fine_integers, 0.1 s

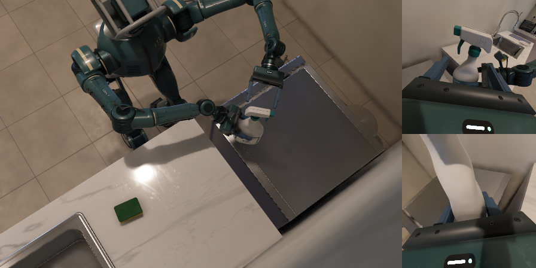R 607 169 1035, 71 56 -42, 61 -79 0, 57. L 570 222 1168, 63 -73 -27, -76 -65 1, 90. Camera 928 -368 2502, -27 24 -93, 58 82 4
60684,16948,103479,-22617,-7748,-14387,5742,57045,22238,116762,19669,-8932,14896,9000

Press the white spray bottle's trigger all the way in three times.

60646,16893,103659,-22582,-7735,-14420,4799,59214,19940,116057,19668,-8934,14904,9000
